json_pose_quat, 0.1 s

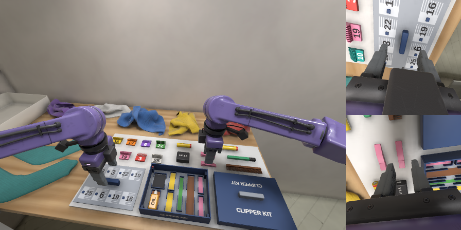R 490 -160 68, 0 1 -100, -99 15 0, 32. L 438 187 81, 0 0 -100, -98 19 0, 60. Base. Camera 137 -6 521, 80 -5 -59, -6 -100 0
{"right": {"position": [0.490, -0.160, 0.068], "rotation": [0.002, -0.653, 0.758, 0.004], "gripper": 0.032}, "left": {"position": [0.438, 0.187, 0.081], "rotation": [0.001, -0.635, 0.773, -0.002], "gripper": 0.060}, "base": [0.000, 0.000, 0.000]}

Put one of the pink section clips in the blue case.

{"right": {"position": [0.494, -0.166, 0.066], "rotation": [-0.002, -0.633, 0.774, 0.001]}, "left": {"position": [0.438, 0.188, 0.081]}}
